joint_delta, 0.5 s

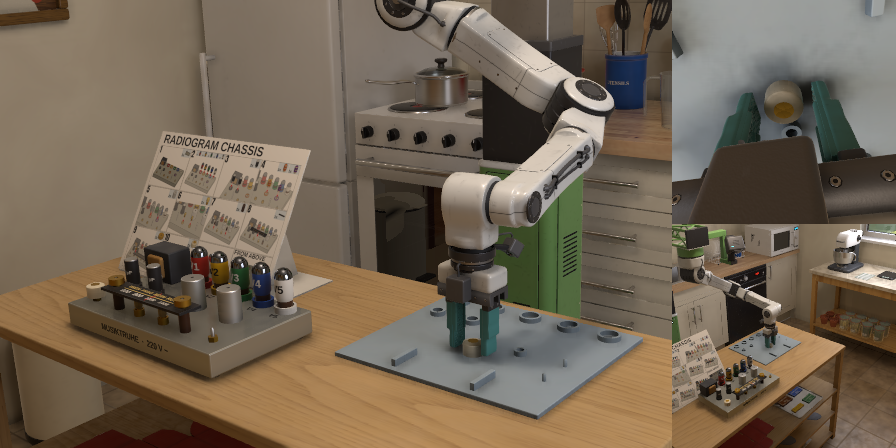R joints -102 60 102 90 -59 -80 7, 624 318 27, 0 0 -100, -2 -100 0, 47. Torso joints 518. Base. Camera 1754 1078 608, -71 -65 -27, -66 75 -5

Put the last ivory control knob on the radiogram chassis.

R499496503496506507502477 B500500500
